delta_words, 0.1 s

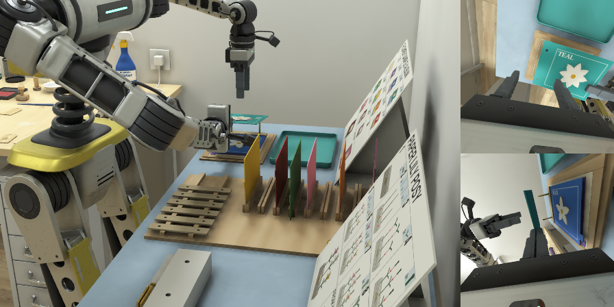R -13 499 1495, 23 17 96, -3 99 -17, 1. L 28 453 1636, 0 100 0, -20 0 -98, 70. Base. Camera 585, -1 36 93, 100 1 0

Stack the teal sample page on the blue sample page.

R down 8 tipaway 0 close 1 L left 2 down 5 away 5 cw 2 B500500500
